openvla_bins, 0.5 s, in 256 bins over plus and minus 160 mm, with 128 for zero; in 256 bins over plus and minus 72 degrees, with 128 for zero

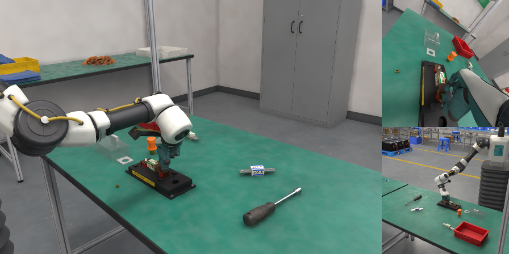R -84 128 1001, -3 91 42, -21 -42 88, 0, tips 17 36 106, 19 57 108, 7 45 62, -10 42 56, -22 41 51. Base. Camera 513, -4 -94 -35

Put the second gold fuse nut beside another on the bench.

127 122 125 128 128 128 0 128 128 128 128 128 128 128 128 128 128 128 128 128 128 128 128 128 128
